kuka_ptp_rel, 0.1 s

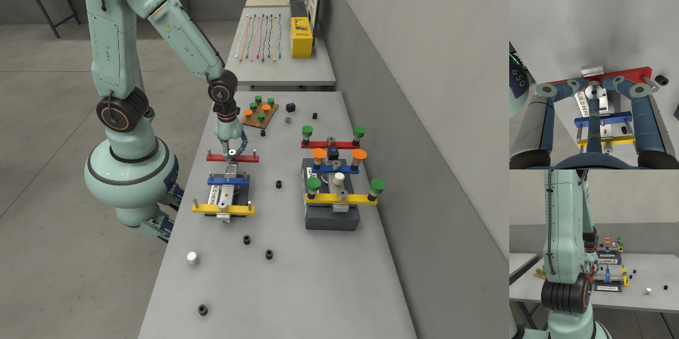R joints 3 3 136 1 32 37, 299 -14 102, 0 0 -100, 76 -64 0, 29, tips 0 -23 147, 20 11 146, -19 12 146. Torso joints 246. Base. Camera 451 -675 723, -8 68 -73, 100 8 -3

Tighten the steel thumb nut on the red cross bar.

PTP_REL {A1 0.07, A2 0.05, A3 -0.06, A4 0.16, A5 0.04, A6 -12.67}
GRIP(29.5)
